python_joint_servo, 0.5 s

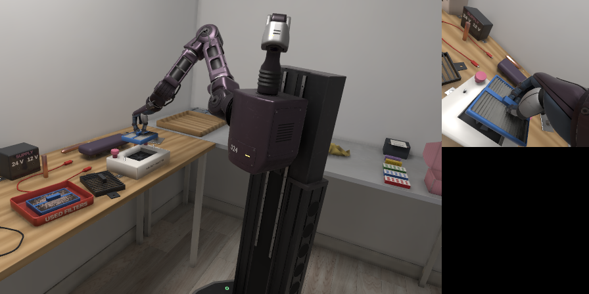R joints 23 137 -63 139 -134 42 -66, 236 -475 150, 0 0 -100, 48 -88 0, 7, tips 12 29 105, 20 48 106, 5 49 105, -8 35 48, -18 35 44. Torso joints 613. Base. Camera 708 638 543, -59 -74 -34, -80 59 11
arm.servo_j([0.403, 2.392, -1.095, 2.431, -2.338, 0.734, -1.152])
arm.gripper.move(0.007)
arm.move_thumb(0.012, 0.029, 0.105)
arm.move_index(0.020, 0.048, 0.106)
arm.move_middle(0.005, 0.049, 0.105)
arm.move_ring(-0.008, 0.035, 0.048)
arm.move_little(-0.018, 0.035, 0.044)
torso.move(0.613)
base.move(0.000, 0.000, 0.000)

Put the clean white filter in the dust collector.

arm.servo_j([0.429, 2.286, -1.145, 2.434, -2.445, 0.833, -1.073])
arm.gripper.move(0.000)
arm.move_thumb(0.014, 0.049, 0.097)
arm.move_index(0.018, 0.037, 0.102)
arm.move_middle(0.004, 0.041, 0.101)
arm.move_ring(-0.008, 0.035, 0.047)
